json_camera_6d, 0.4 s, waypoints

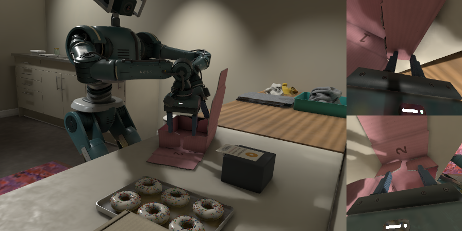R 30 49 960, 1 91 41, -96 -11 26, 70. L 145 1 1218, 34 93 -16, 26 7 96, 33. Base. Camera 1157, 5 -97 -24
{"right": {"position": [0.030, 0.049, 0.960], "rotation": [-0.283, 0.392, -0.875, -0.959, -0.106, 0.263], "gripper": 0.070}, "left": {"position": [0.145, 0.001, 1.218], "rotation": [-0.904, 0.368, 0.216, 0.258, 0.069, 0.964], "gripper": 0.033}, "base": [0.000, 0.000, 0.000]}

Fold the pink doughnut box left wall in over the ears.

{"right": {"position": [0.029, 0.058, 0.962], "rotation": [-0.289, 0.386, -0.876, -0.957, -0.119, 0.264], "gripper": 0.071}, "left": {"position": [0.148, 0.013, 1.229], "rotation": [-0.933, 0.343, 0.113, 0.221, 0.297, 0.929], "gripper": 0.055}, "base": [0.000, 0.000, 0.000]}
